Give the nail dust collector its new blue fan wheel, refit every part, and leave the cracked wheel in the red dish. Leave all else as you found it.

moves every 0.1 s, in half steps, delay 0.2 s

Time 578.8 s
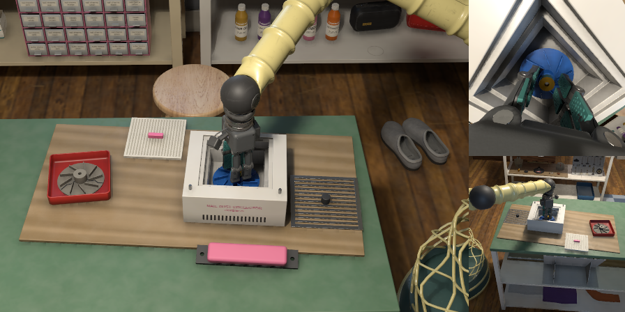C546 R511820550499600500443499582038e580734645

R500500500503400499500
R500500500503400499500
R501500498500400500500
R500500500500400500500
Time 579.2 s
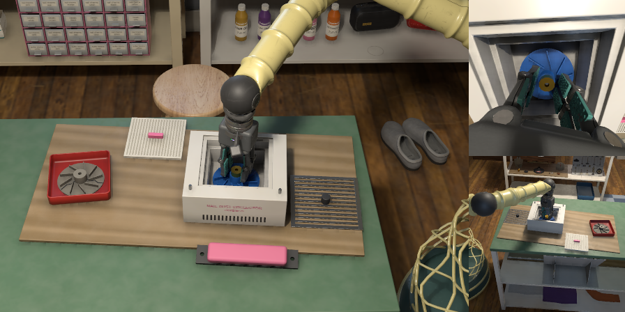C546 R511820550500600500400500509038e578740647

R500500500503398499500
R501500498503398499500
R501502498503400499500
R500498500502400501500
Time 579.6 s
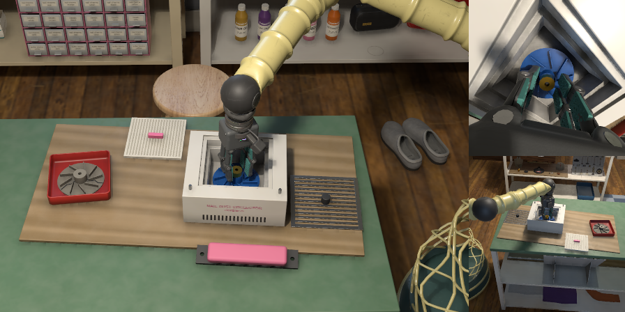C546 R511820550500600500417500444038e577745649

R500498500501398498500
R500500500501400498500
R500502500502398501500
R500500500502414501500
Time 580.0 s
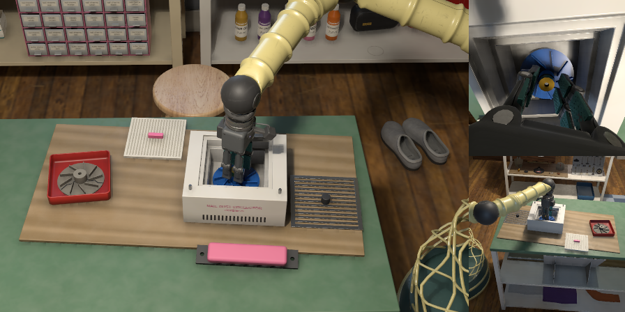C546 R511820550500600500481500402038e576750650

R500500500501456498500
R500500500500488500500
hold
hold
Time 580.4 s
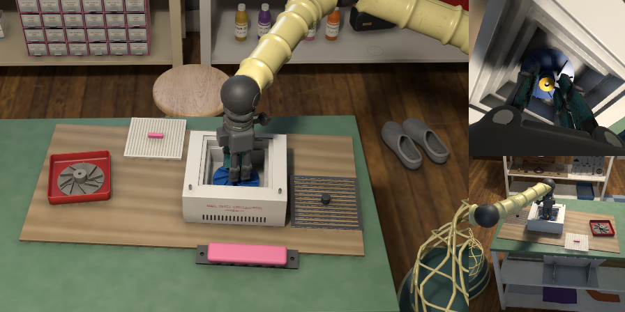C546 R510820550500600500530500405038e576752651

hold
hold
R501500498
hold
hold
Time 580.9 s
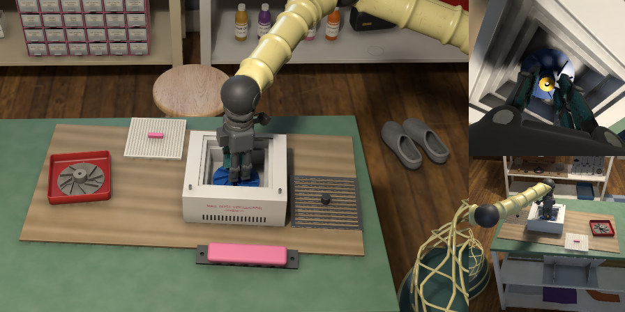C546 R510820550500600500530500404038e576752651

hold
R500500500500500500477
hold
hold
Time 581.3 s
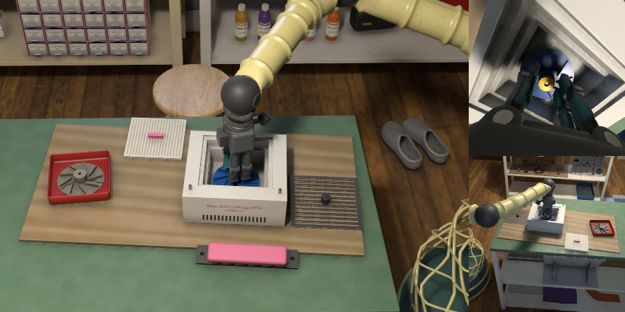C546 R510820550500600500530500404024e576752650

hold
R501500498500516500500e503480493
R501500498500556500500e508456486
R501500498500590500500
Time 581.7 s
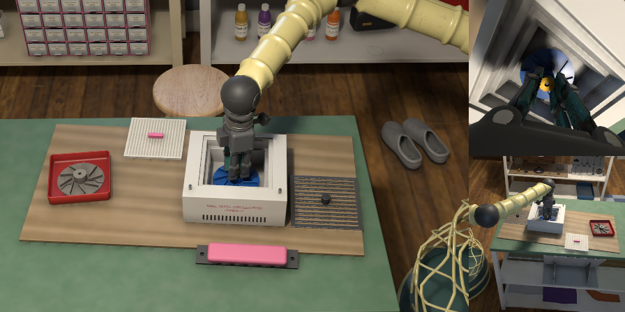C546 R510820550500600500519500402023e576750650

R502500496498602499500
R502500496497604501500
R502500496497604501500
R502500496497604501500
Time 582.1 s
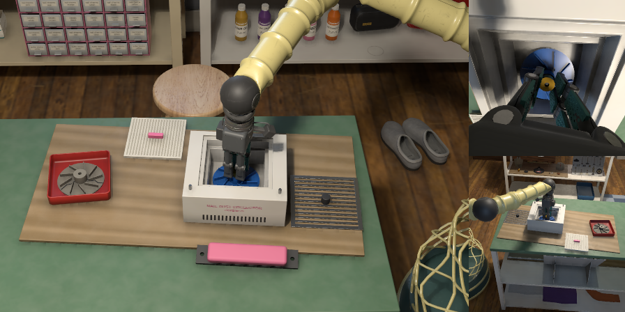C546 R511820550500600500453500412023e578743648

R501500498497604501500
R501500498497602501500
R501500498497602501500e508466486
R502500496499602502500
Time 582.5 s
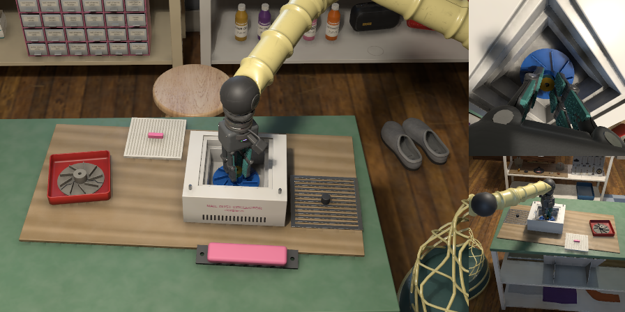C546 R511820550501600500402501482023e579737645

R501500498499604502500
R501500498498604504500
R501500498498604504500
R501500498499604502500
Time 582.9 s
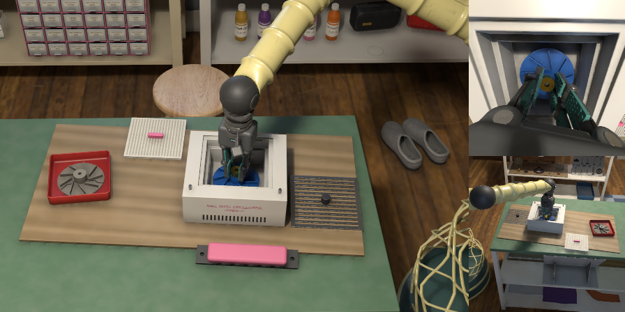C546 R511820550500600500419500558023e581730642

R501500498499604502500
R501500498499606502500e515460474
R501500498499602502500
R501500498499594502500e512472481
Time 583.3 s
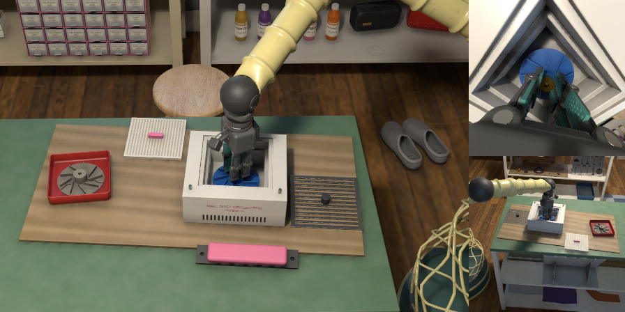C546 R510820550500600500476500597023e584722637

R500500500499590502500
R500500500499598502500
R501500498499604502500
R501500498499608502500
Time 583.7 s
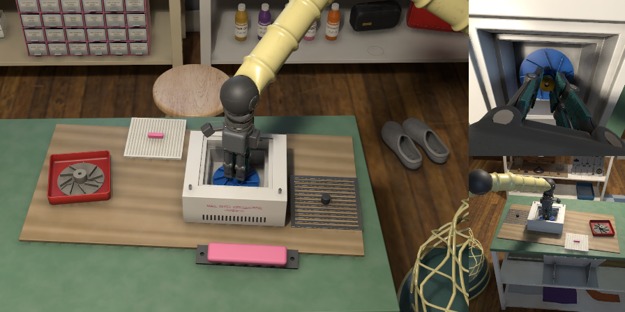C546 R510820550500600500547500588023e586716631

R500500500499598502500
R500500500499560502500
hold
hold
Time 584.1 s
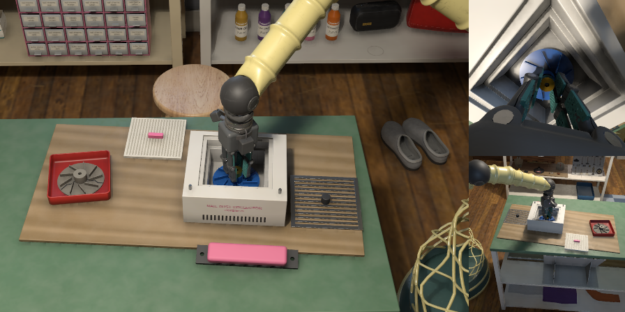C546 R510820550500600500591500541024e589709625

R500500500500502500519
hold
hold
R500500500500502500500
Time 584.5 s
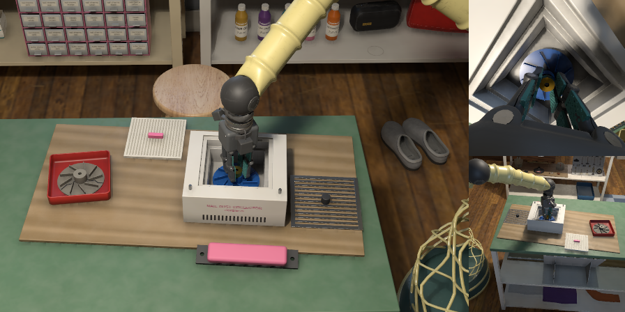C546 R510820550500600500592500540042e589709625

hold
R501492498
R503478499
R498462504504496502500
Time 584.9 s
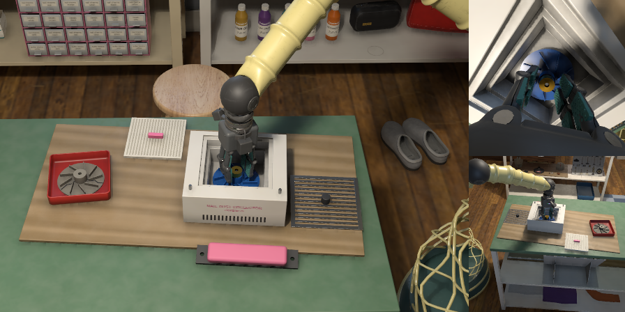C546 R510820550500600500592500539042e590709625

R493446508507490503500
R481444516511484505500
R465456527514480508500
R454472538518476509500
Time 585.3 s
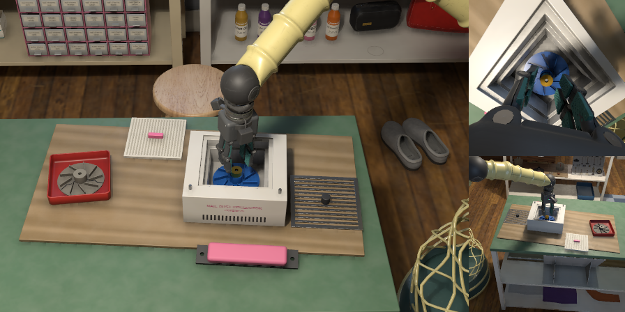C546 R507808553496600506588500548042e592705624

R448486542519474512500
R448496542518474514500
R448498542518472514500
R451500540517472516500
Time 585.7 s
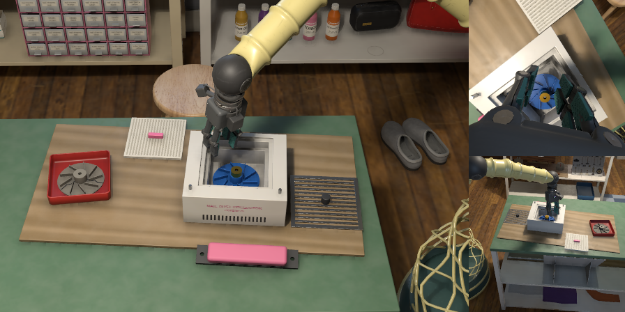C546 R496806562485597517577500564042e592705622

R452500539517472518500
R452498539515472517500
R454498538514472519500
R454498538513472521500
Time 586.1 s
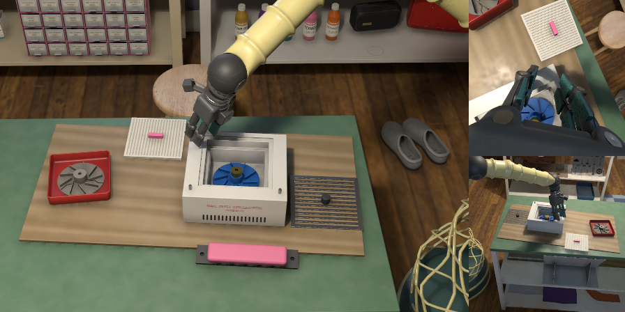C546 R485805571470592524561500579042e592705623

R455498536511472520500
R455498536511472520500e507492509
R453500537511472522500
R453504535509472521500
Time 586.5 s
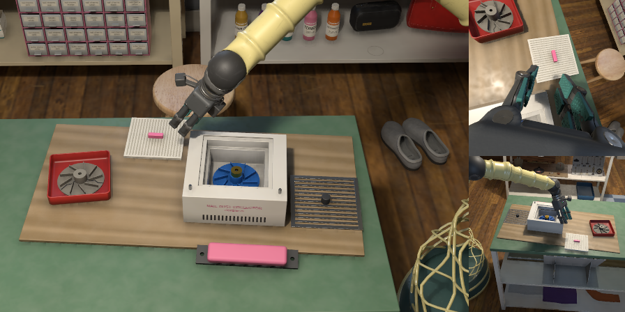C546 R475805579451584523543500590042e593704625

R452510539507472520500
R451518540506472522500
R450528538505472524500
R457540532504472523500
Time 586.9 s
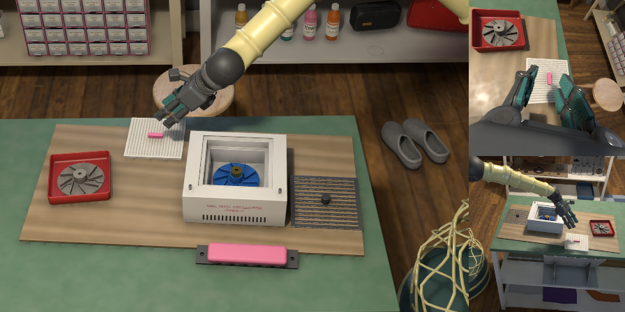C546 R465807587436575517525500597042e593705630

R464552529502474520500
R476552521500480515500
R490542509500486511500
R499524502
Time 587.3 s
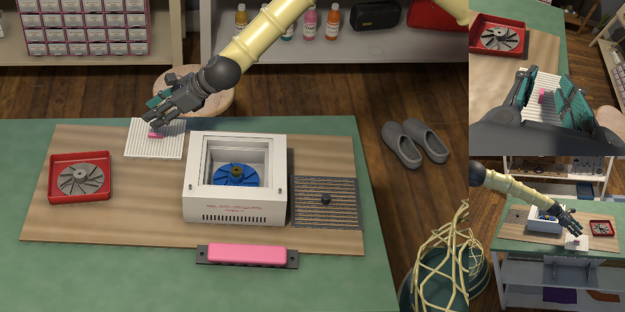C546 R457818593423564505506500600043e590710633

hold
hold
R500500500
hold
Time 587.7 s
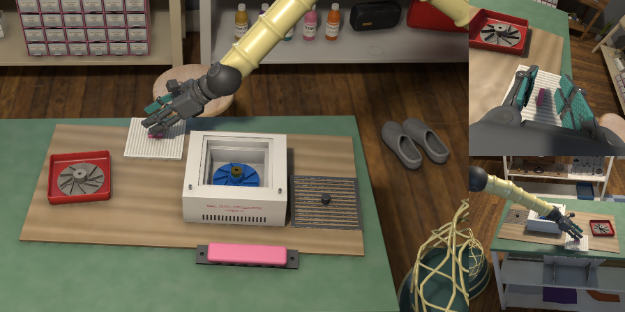C546 R457820593422563504504500600043e589713636

hold
hold
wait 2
R501512498500498500492
R499524497
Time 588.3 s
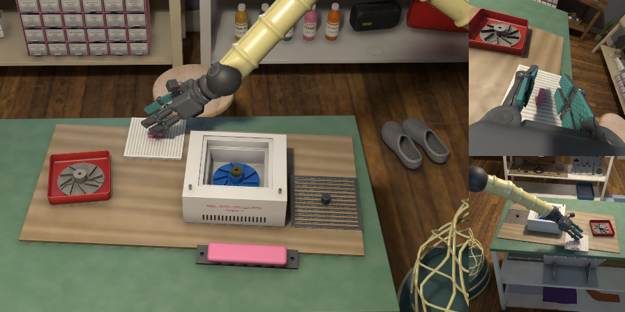C546 R457820593422563504505500600043e589713636

R498532499
R500532500e488520502
R500524500e491514501
R501514498e495510502
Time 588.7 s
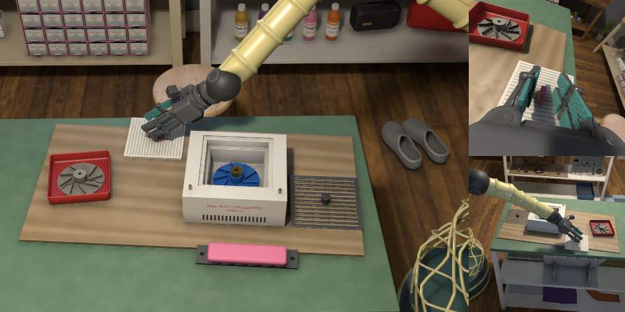C546 R457826593422563503504500600035e587717637

Re498504504
hold
hold
R500500500500500500466
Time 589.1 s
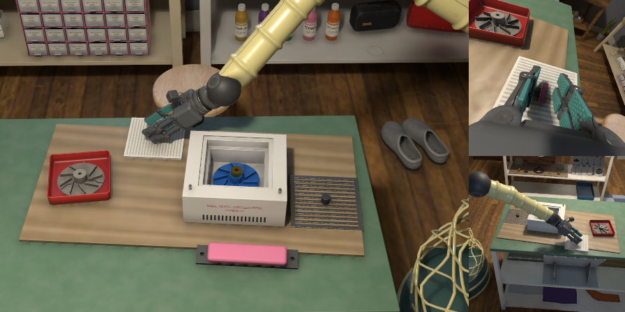C546 R457828593422563503504500600035e586718637

hold
hold
hold
hold
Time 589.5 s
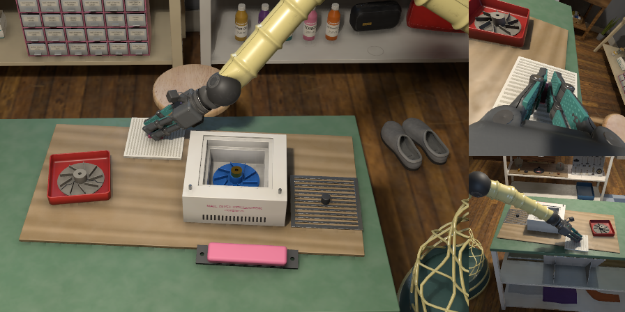C546 R457828593422563503504500600011e586718637

hold
R500490500
R500476500
R503456499
R506436496
R509414493e535440478
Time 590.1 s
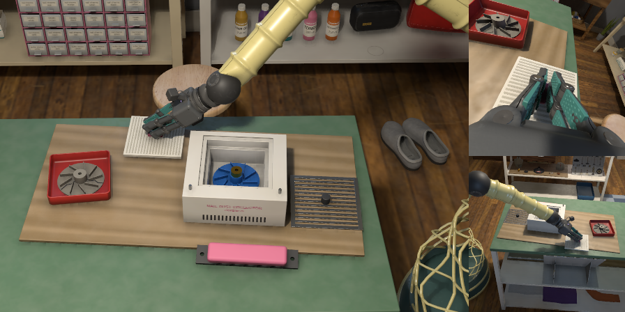C546 R457825593422563503504500600011e588715637

R515404489e542432476
R525408480e544436481
R533422472e543444485
R541454467e534458486
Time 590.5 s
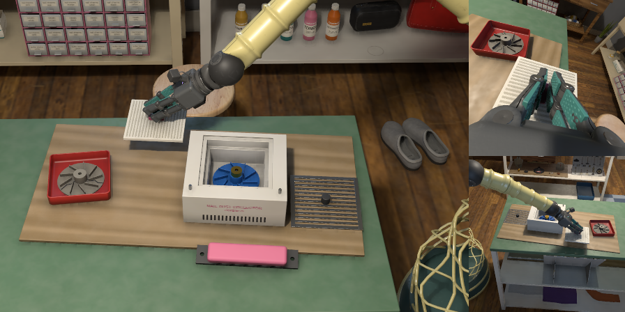C546 R459806591422563503503500600011e596701633

R549480460e527466487
R562496450e524470484
R574500442e525470482
R581502434e526470478
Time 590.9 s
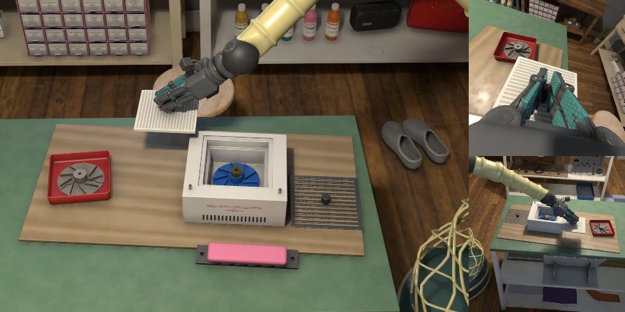C546 R469797583422563503504500600011e603693630

R584504433e524472473
R584506431e525474471
R584508433e521476470
R578508435e520478467
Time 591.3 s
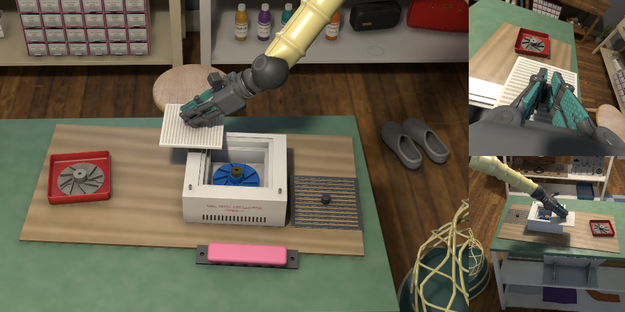C546 R490798566422563503504500600011e609687624

R574510440e515482467
R562512450500498500500e511488472
R547512459e508492475
R527514476
